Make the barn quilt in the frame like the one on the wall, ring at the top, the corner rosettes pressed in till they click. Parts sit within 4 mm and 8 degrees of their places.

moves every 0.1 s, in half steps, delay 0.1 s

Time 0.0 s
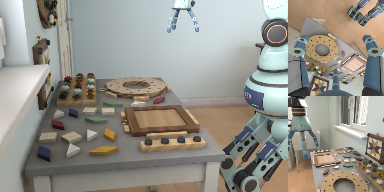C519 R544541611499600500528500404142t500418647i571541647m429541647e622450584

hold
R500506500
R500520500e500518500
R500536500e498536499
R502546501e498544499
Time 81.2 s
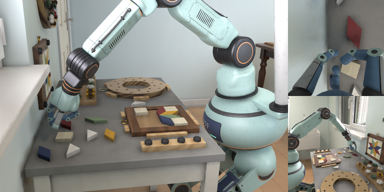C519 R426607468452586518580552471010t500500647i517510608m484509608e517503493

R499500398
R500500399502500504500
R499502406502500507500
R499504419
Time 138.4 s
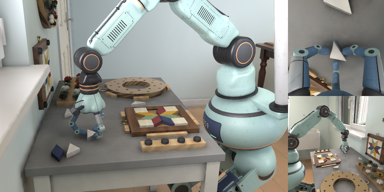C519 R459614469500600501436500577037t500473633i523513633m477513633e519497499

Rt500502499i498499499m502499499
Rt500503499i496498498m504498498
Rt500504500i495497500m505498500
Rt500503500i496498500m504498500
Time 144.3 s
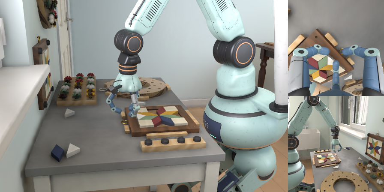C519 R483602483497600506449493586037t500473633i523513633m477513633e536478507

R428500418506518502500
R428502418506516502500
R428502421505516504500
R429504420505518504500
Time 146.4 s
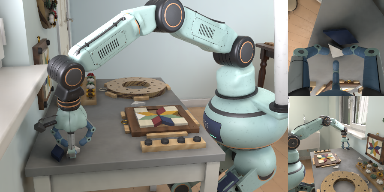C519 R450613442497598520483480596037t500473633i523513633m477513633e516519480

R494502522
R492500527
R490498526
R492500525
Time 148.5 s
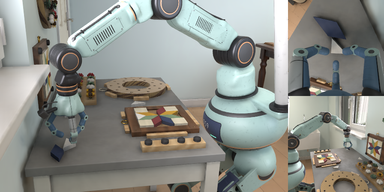C519 R445610451496600504450495587037t500473633i523513633m477513633e514509490

R500506500492484501500
R500502500497494500500
R500500500
hold
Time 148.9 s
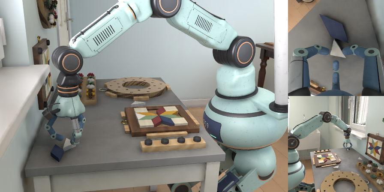C519 R445611451496600499441498581037t500473633i523513633m477513633e514509491

hold
R498506499
R498510496
R500514497
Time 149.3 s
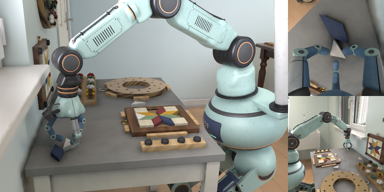C519 R445612451496600499441498581037t500473633i523513633m477513633e514509491

R500514500
R500510500
R500504500
hold
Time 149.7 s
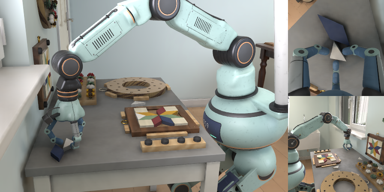C519 R445614451496600499441498581037t500473633i523513633m477513633e513511491

Rt500506500i495497500m505497500
Ri491495500m509495500
Ri495498500m505498500
Rt500503500i495497500m505497500
Rt500503500i500500499m500500499
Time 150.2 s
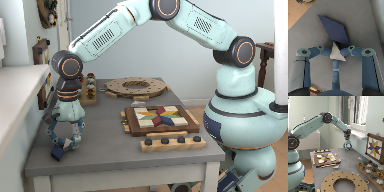C519 R445614451496600499441498581025t500479633i518510633m482510634e513510491

Rt500498500i499499499m501500499
Rt500500498i496498497m504498497
Rt500501498i495497497m505497497
Rm505497498
Ri495498498
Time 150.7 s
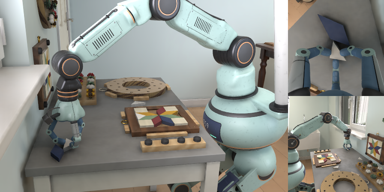C519 R445614451496600499441498581025t500478632i517509632m483509633e513510491

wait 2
R500492500
R500482500500498500500
R504470501500486500500
R510462504500472500500
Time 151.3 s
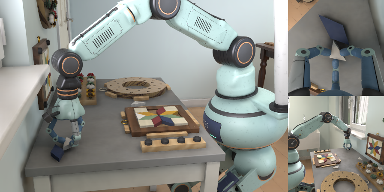C519 R445611451496600499440498580024t500478632i517509633m483509633e514508491

R525456511501464498500
R541458520501464498500
R556464527500464497500
R566472531500464497500m506499497
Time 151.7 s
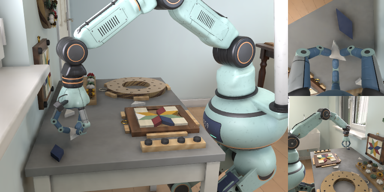C519 R451602454496600498421498562024t500478632i517509633m483509633e521497495

R569484534501464498500
R569492534501466498500
R570496532501466498500
R572498534500464497500
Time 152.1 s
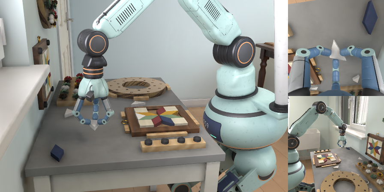C519 R467599462497600498408498538024t500478632i518509633m483509633e530485501

R572498534500464497500
R570500535500466500500
R570500532500466500500
R570500532500464497500
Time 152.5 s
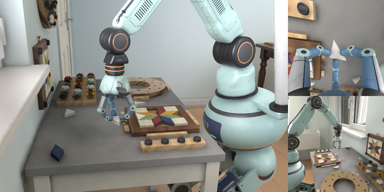C519 R482599469498600497401498512024t500478632i518509633m483509633e539477506

R572500534500464497500
R570500535501466498500
R569500534500466500500
R570504532498464499500
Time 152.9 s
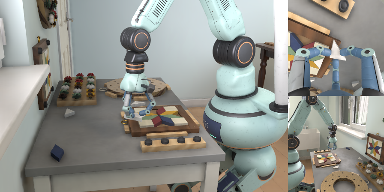C519 R496599475499600497401499488024t500478632i518509633m483509633e545472509

R569508534500464497500
R566510531501466498500
R557514526500466500500
R547520522500464500500
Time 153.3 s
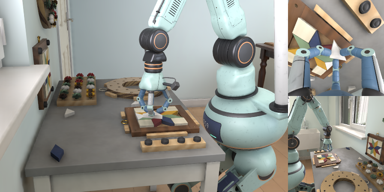C519 R513601483500600497409499459024t500478632i518509633m483509633e554467515

R528522514498466499500
R515522508498468499500
R506514502500480500500
hold
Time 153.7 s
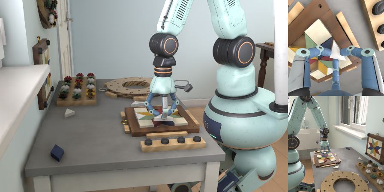C519 R518606486501600496422498438024t500478632i518509633m483509633e553467514

hold
hold
R500504497494498498500
R501508496491498498500
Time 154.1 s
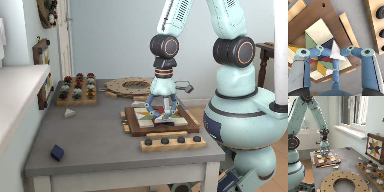C519 R519606486501600496422498437024t500478632i518509633m483509633e553467514

R500510497493498499500
R501510498
R502510501500500500500
R502508504
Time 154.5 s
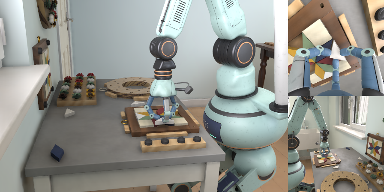C519 R519608485502600492423496436024t500478632i518509633m483509633e551468513

R502506504
R500506503
R500504500
Rt500501500i496498498m504499498
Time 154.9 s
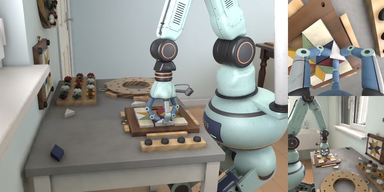C519 R519610486502600492423496436024t500478632i518509633m483509633e549469513

Ri499499499m502500499
Rt500499500i501501500m499501500
Rt500497500i502502500m498501500
hold
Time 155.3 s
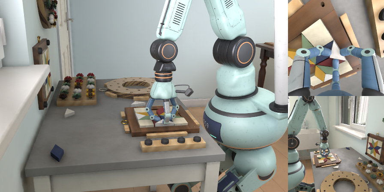C519 R519610486502600492423496436025t500478633i518509633m483509633e549469513

Rt500499500i502502500m497502500
Rt500501500
hold
hold
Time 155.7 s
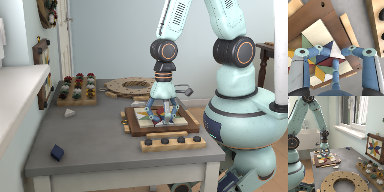C519 R519610486502600492423496436030t500477632i520511633m480511633e549469513

R500492500
R497482497500502500500t500494500i505503500m495503500
R484474491500516500500t500491501i507504500m493505500
R466470481503528500500
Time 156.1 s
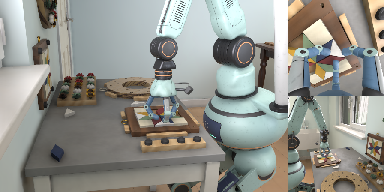C519 R518606485502600492420496440038t500472633i523513633m477513633e552468514

R444474467504534498500t500496500
R426484454504536498500
R414492449501538498500
R413496448500536500500
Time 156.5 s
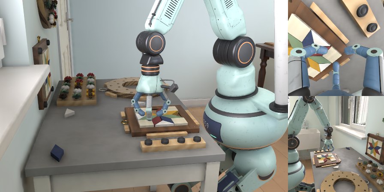C519 R503602476501600494407499463047t500468633i527516633m473516633e546471510

R413498448502536501500
R413500448503536500500
R411500446502536501500
R414500449502536501500
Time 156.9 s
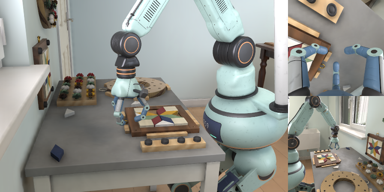C519 R483602465500600495400500490047t500468633i527516633m473516633e536479503

R414500449502536501500
R413502448502536501500
R413502448500536503500
R413502448500536503500
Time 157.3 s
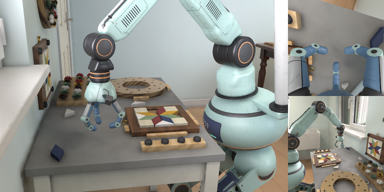C519 R467602455499600497401500515047t500468633i527516633m473516633e528488497

R413506448500536503500
R414512449500536503500
R422520453500534503500
R432530459500536503500
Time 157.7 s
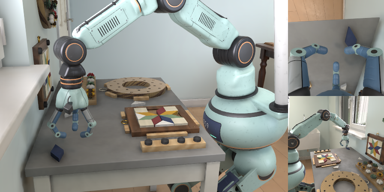C519 R448604444498600498409499541047t500468633i527516633m473516633e518505490

R457534473500536503500
R478534486500534503500
R491520495500520503500
hold
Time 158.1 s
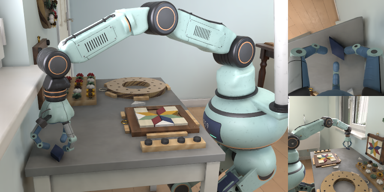C519 R440611439497600500423498563047t500468633i527516633m473516633e511522484

hold
hold
R497506500500498500500
R496514502500494500500
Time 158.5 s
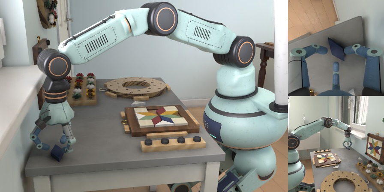C519 R440611439496600499422497563047t500468633i527516633m473516633e511522484

R497516500
R500514500
R500510500
hold
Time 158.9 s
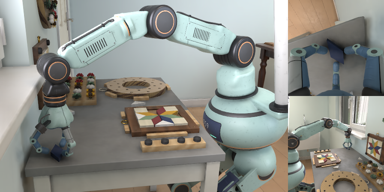C519 R439614439496600499421497561047t500468633i527516633m473516633e511524484

R500500500
Rt500504500i495497500m503498500
hold
Rm504497500
Rt500506500i496498500m505497500
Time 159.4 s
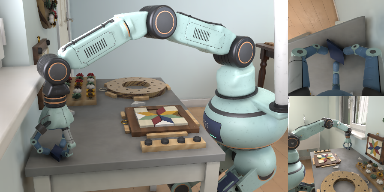C519 R439614439496600499421497561040t500471633i523514633m475515633e511524484

Rt500501499i499499499m501499499
Rt500503499i496497498m503498498
Rt500503498i495496497
Rm504499498
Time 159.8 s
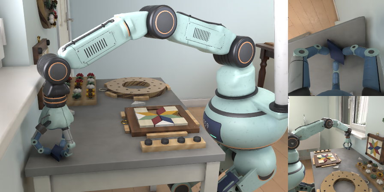C519 R439614439496600499421497561038t500473633i523513633m477513633e511524484

hold
hold
R500492500
R502482501
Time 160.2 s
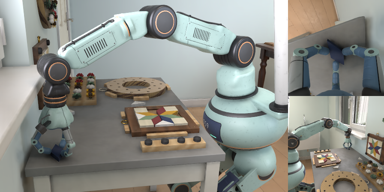C519 R439614439496600499421497561037t500473633i523513633m477513632e511523484

R506464505500498500500
R514450515500496500500
R533446535500496500500
R553452555500496500500
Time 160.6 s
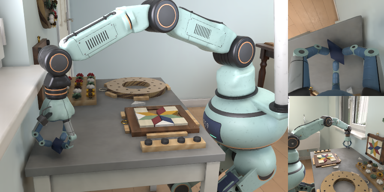C519 R442606441496600499420497560037t500473633i523513633m477513632e514512487

R565466568500496500500
R569480573500496500500
R570492575501496498500
R571498573501496498500
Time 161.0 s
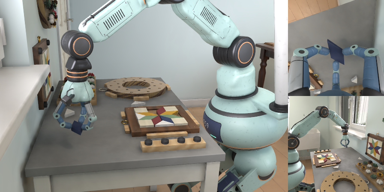C519 R456599456495600499418497557037t500473633i523513633m477513632e524491497

R571500573500494497500
R573500575
R571500573501496498500
R573500575501496498500
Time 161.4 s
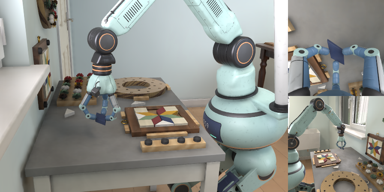C519 R472599472496600498416497554037t500473633i523513633m477513632e534479506

R571500573501496498500m504500499
R572500576501494498500
R571500573
R571500573501496498500
